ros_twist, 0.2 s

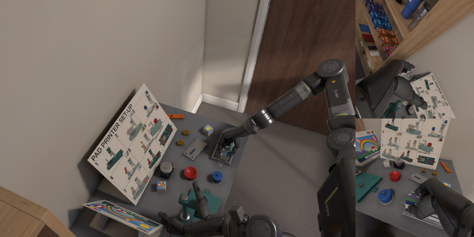R 378 -343 857, 14 51 -85, 97 -25 0, 17, tips 15 25 124, 16 67 125, 6 46 63, -10 43 56, -22 42 51. L 512 48 1199, 65 -72 -23, -65 -69 32, 96, tips 15 12 123, 21 -106 124, 4 -106 125, -13 -107 122, -28 -104 102. Base. Camera 447 338 1903, 13 -62 -77, -99 -16 -3

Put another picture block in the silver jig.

right_twist: {linear: {x: -0.009, y: -0.022, z: -0.008}, angular: {x: 0.00, y: 0.00, z: 0.00}}
right_gripper: {position: 0.001}
right_thumb: {thumb_x: 0.000, thumb_y: 0.000, thumb_z: 0.000}
right_index: {index_x: 0.000, index_y: 0.000, index_z: 0.000}
right_middle: {middle_x: 0.000, middle_y: 0.000, middle_z: 0.000}
right_ring: {ring_x: 0.000, ring_y: 0.000, ring_z: 0.000}
right_little: {little_x: 0.000, little_y: 0.000, little_z: 0.000}
left_twist: {linear: {x: 0.002, y: 0.000, z: -0.001}, angular: {x: 0.00, y: 0.00, z: 0.00}}
left_gripper: {position: 0.096}
left_thumb: {thumb_x: 0.000, thumb_y: 0.000, thumb_z: 0.000}
left_index: {index_x: 0.000, index_y: 0.000, index_z: 0.000}
left_middle: {middle_x: 0.000, middle_y: 0.000, middle_z: 0.000}
left_ring: {ring_x: 0.000, ring_y: 0.000, ring_z: 0.000}
left_little: {little_x: 0.000, little_y: 0.000, little_z: 0.000}
cmd_vel: {linear: {x: 0.000, y: 0.000}, angular: {z: 0.00}}
